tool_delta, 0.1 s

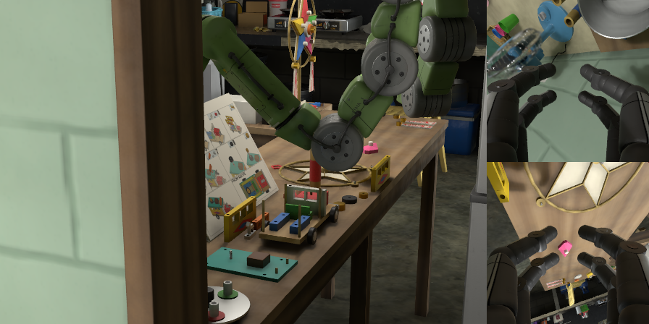R 350 497 2251, -9 86 50, -90 -29 33, 23, tips 19 -19 147, 18 20 147, -18 20 147, -18 -19 147. L -237 356 1512, -70 71 10, 39 50 -77, 27, tips 18 21 146, 18 -22 147, -18 -22 147, -18 21 147. Base. Camera 677, 0 27 96, 100 1 0

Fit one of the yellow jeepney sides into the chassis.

R500500501500500500499t500500500i500499500m500500500r500500500 L500500501500500500499t500500500i500500500m500501500r500501500 B469532500
